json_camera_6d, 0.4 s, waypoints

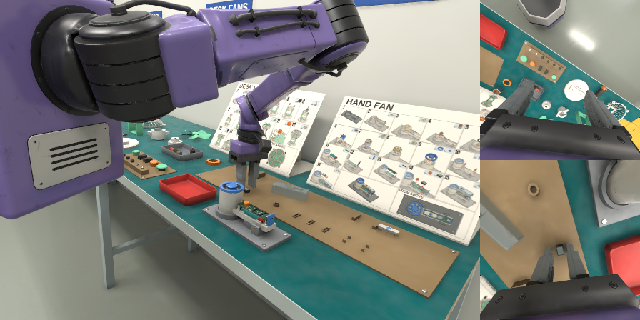R 18 65 832, -6 95 31, -83 12 -55, 28. L -406 -313 917, -6 95 31, -90 -19 38, 94. Base. Camera 342, 6 -95 -31
{"right": {"position": [0.018, 0.065, 0.832], "rotation": [0.560, 0.288, -0.777, -0.826, 0.122, -0.550], "gripper": 0.028}, "left": {"position": [-0.406, -0.313, 0.917], "rotation": [-0.422, 0.254, -0.870, -0.904, -0.186, 0.384], "gripper": 0.094}, "base": [0.000, 0.000, 0.000]}

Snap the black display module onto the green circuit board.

{"right": {"position": [0.018, 0.072, 0.835], "rotation": [0.559, 0.290, -0.777, -0.827, 0.123, -0.549], "gripper": 0.028}, "left": {"position": [-0.406, -0.313, 0.917], "rotation": [-0.422, 0.254, -0.870, -0.904, -0.186, 0.384], "gripper": 0.094}, "base": [0.000, 0.000, 0.000]}
